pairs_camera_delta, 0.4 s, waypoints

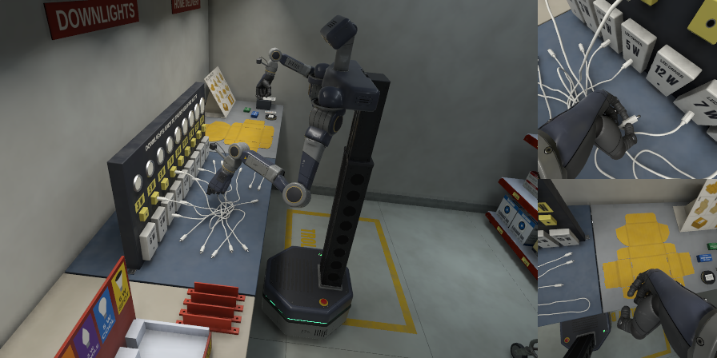R -22 -435 1822, 16 99 -3, -69 14 71, 10, tips 17 29 106, 18 65 108, 6 43 75, -10 41 66, -21 39 59. L -242 44 1463, -28 39 88, 47 -74 48, 1, tips 20 -35 106, 18 -57 108, 7 -45 62, -10 -43 56, -22 -42 51. Base. Camera 850, 8 -86 -50

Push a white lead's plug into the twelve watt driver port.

R: position x=+0 y=+0 z=+0 grip=-1 thumb thumb_x=+0 thumb_y=+1 thumb_z=+0 index index_x=-1 index_y=+0 index_z=+0 middle middle_x=+0 middle_y=+0 middle_z=+0 ring ring_x=-1 ring_y=+0 ring_z=+0 little little_x=+0 little_y=+0 little_z=+0 | L: position x=-25 y=-1 z=-5 rotation rx=+5.5 ry=-13.2 rz=-9.5 grip=-1 thumb thumb_x=+1 thumb_y=-12 thumb_z=-6 index index_x=+2 index_y=+10 index_z=-6 middle middle_x=+0 middle_y=+0 middle_z=+0 ring ring_x=+0 ring_y=+1 ring_z=+0 little little_x=+0 little_y=+0 little_z=+0 | base forward=+0 left=+0 turn_left=+0.0
